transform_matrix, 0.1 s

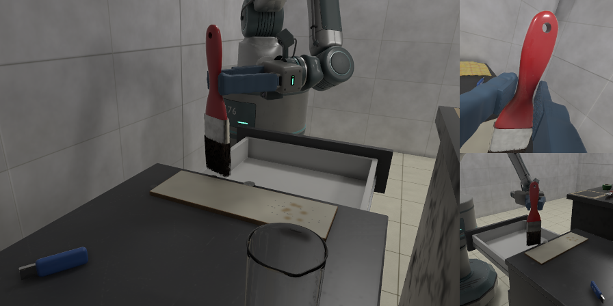R 620 268 186, 86 -51 -5, -51 -86 2, 27. Camera 1120 662 293, -76 -54 -36, -59 81 3
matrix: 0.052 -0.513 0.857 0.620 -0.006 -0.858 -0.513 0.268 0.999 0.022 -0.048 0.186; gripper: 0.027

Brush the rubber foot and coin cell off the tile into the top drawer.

matrix: 0.051 -0.572 0.819 0.619 -0.004 -0.820 -0.572 0.258 0.999 0.026 -0.044 0.191; gripper: 0.012
